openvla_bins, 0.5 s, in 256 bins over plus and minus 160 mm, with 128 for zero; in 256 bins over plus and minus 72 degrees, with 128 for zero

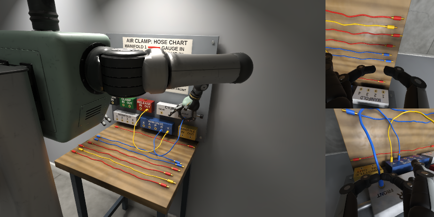R 118 61 1011, -31 79 53, -85 -48 21, 0, tips 0 -9 132, 23 79 145, 0 8 135, -23 78 145. L -394 75 1012, 6 92 39, -92 -11 39, 16, tips 0 17 129, 23 -102 129, 0 -16 130, -23 -101 131. Base. Camera 604, 3 -93 -37

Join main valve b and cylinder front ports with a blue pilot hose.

125 132 124 128 128 128 1 128 127 129 128 128 127 128 129 131 128 128 128 128 128 128 128 128 128 32 128 128 128 128 128 128 128 128 128 128 128 128 128 128 128
